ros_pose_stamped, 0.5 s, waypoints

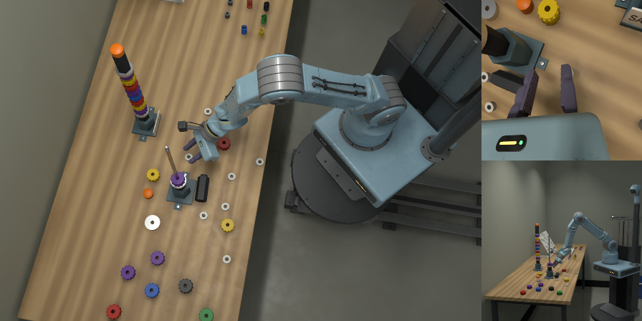R 545 -264 785, 72 -18 -68, -25 -97 -2, 34. Base. Camera 760 268 2211, -21 -27 -94, -80 60 1
pose: {position: {x: 0.5447, y: -0.2637, z: 0.7848}, orientation: {x: 0.907, y: -0.120, z: 0.400, w: 0.044}}
gripper: {position: 0.0342}
base: {forward: 0.0000, left: 0.0000, turn_left: 0.000}

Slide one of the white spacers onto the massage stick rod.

pose: {position: {x: 0.5340, y: -0.2773, z: 0.7500}, orientation: {x: 0.899, y: -0.169, z: 0.398, w: 0.066}}
base: {forward: -0.0002, left: 0.0002, turn_left: 0.000}
